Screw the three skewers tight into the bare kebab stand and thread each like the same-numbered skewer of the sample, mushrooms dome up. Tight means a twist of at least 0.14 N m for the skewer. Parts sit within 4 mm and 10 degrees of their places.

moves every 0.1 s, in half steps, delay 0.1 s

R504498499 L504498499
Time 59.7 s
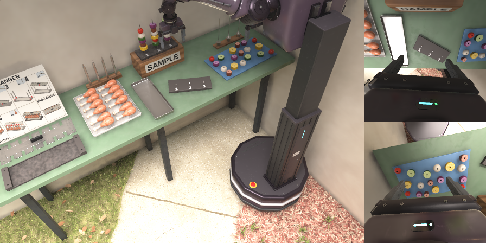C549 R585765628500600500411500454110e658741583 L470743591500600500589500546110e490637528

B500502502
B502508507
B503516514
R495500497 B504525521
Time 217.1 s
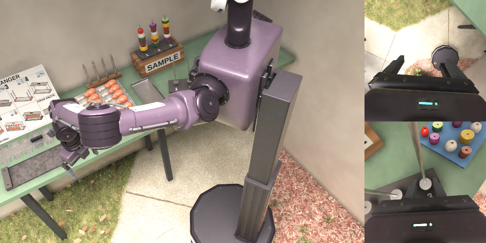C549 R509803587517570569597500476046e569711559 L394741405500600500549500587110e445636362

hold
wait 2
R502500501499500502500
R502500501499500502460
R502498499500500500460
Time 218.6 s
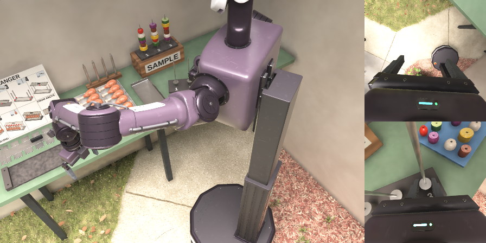C549 R509803587519571568596500474031e569712558 L394741405500600500549500587110e445636362

R504498499500520500500
R503498497501516502500
R503498497501510502500
hold
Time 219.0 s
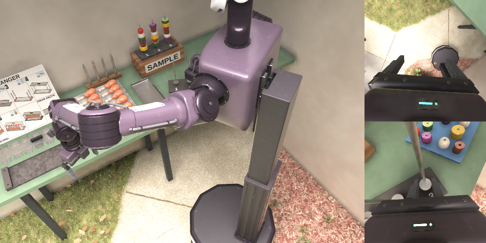C549 R510803587528571564592500460031e568718552 L394741405500600500549500587110e445636362

hold
R501498498502502499518
hold
hold
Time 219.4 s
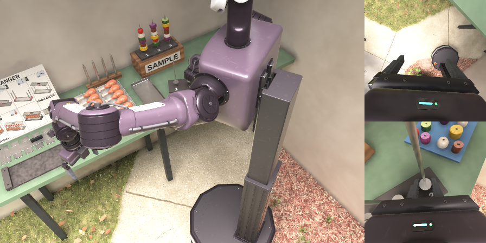C549 R510803587529571565591500459031e567719552 L394741405500600500549500587110e445636362

hold
hold
hold
hold
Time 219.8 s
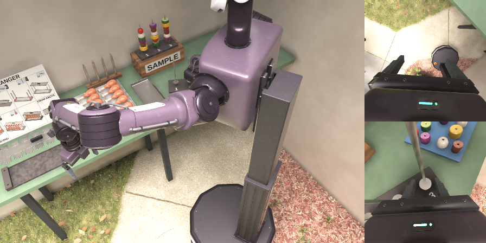C549 R510803587529571564591500459049e567719552 L394741405500600500549500587110e445636362

hold
R501496487498496501500
R497492472498488501500
R489490457500476500500
R482488447502464499500
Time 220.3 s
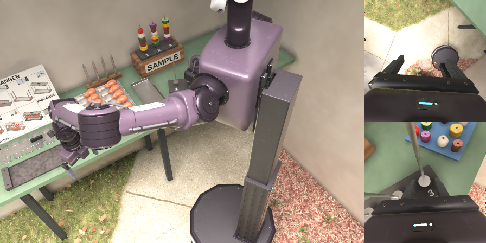C549 R509802584526571565593500463049e568719552 L394742405500600500549500587110e445636362

R476490457500458500500
R475496475500456500500
R476498486500454500500e474432552
R477500491498454501500e476432543
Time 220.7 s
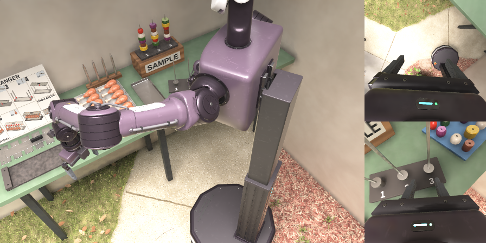C549 R504800575505571571600500492049e566709561 L394741405500600500549500587110e445636362

R480502495498456501500e474438536
R479500499500456500500e474448527
R473504509500458500500e480460520
R468508527500460500500e483470513
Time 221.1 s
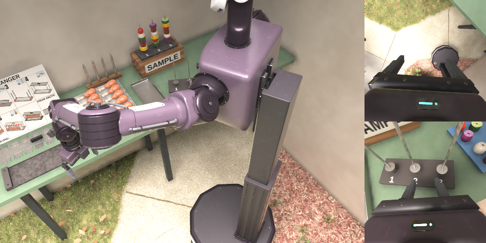C549 R498800574481571568596500526049e561695569 L394741405500600500549500587110e445636362

R467510540500472500500
R471510547501488502500
R481508538
R490502523
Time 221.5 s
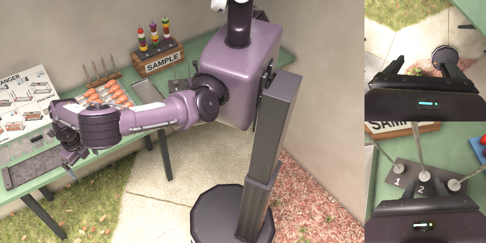C549 R490803582468571563589500545049e557691571 L394741405500600500549500587110e445636363

R498500509
R501498502
R502498499
hold
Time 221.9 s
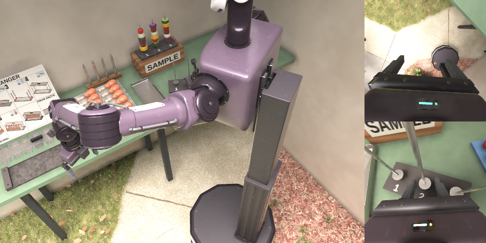C549 R489803585468571563589500546049e557692571 L394741405500600500549500587110e445636362

hold
hold
R500500500499500498460
R500498500499500498460
R502498499500500500460
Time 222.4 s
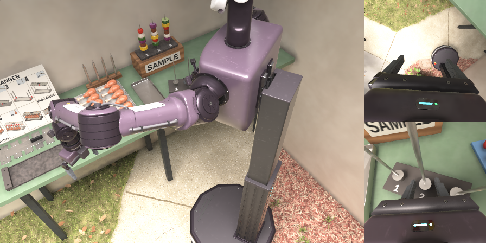C549 R488803586468571563589500545049e557692571 L394741405500600500549500587110e445636362

hold
R502500499500500500466
hold
hold
R502500499500504500500
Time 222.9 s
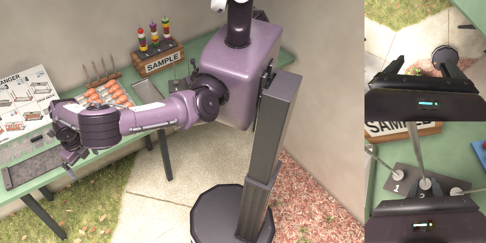C549 R488803585468571563589500545031e557692571 L394741405500600500549500587110e445636362

R502498499500510500500
R502500499500518500500
R504500499500526500500
R504500499500530500500
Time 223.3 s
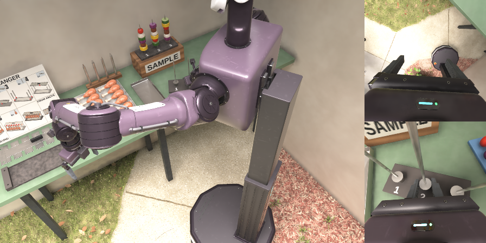C549 R488803586473571565592500538031e557694570 L394741405500600500549500587110e445636362

R504500499500530500500
R502500499500530500500
R502498499500532500500
R502498499500532500500
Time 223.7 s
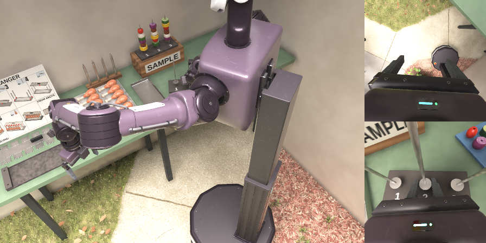C549 R489803586489571569599499516031e556701566 L394741405500600500549500587110e445636362

R502498499501530502500
R502498499501530502500
R502498499500530500500
R502498499502526499500
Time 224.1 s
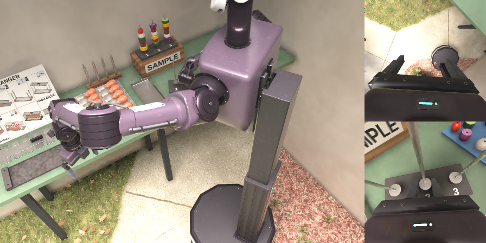C549 R489803586506571570600499491031e555711559 L394741405500600500549500587110e445636362

R502498499502518499500
R502500499500510500500
hold
hold
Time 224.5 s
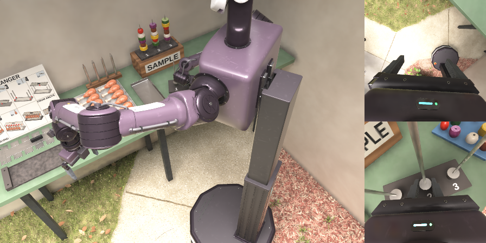C549 R489803586517571569597499477031e553717554 L394741405500600500549500587110e445636362

R502500499500500500518
hold
hold
hold
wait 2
